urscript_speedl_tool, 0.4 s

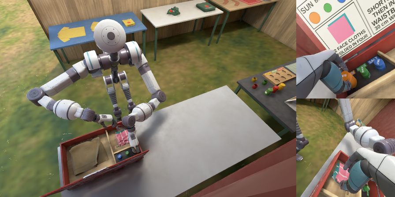R -332 1188 640, 2 99 -12, 93 2 37, 39, tips 21 29 153, 30 88 155, 6 88 154. L -111 1259 471, 5 99 -10, -40 12 91, 31, tips 21 -31 153, 30 -83 154, 6 -82 154. Base. Camera 1369, 0 78 62, 100 0 0

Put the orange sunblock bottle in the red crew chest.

speedl(in_tool([0.000, 0.000, 0.000, 0.00, 0.00, 0.00]), a=5) # right
rq_move(172) # right
set_thumb([0.000, 0.000, 0.000]) # right
set_index([0.000, 0.000, 0.000]) # right
set_middle([0.000, 0.000, 0.000]) # right
speedl(in_tool([0.000, 0.003, 0.019, 0.00, 0.00, 0.00]), a=5) # left
rq_move(220) # left
set_thumb([0.000, 0.000, 0.000]) # left
set_index([0.000, 0.000, 0.000]) # left
set_middle([0.000, 0.000, 0.000]) # left
set_base([0.000, 0.000, 0.000])
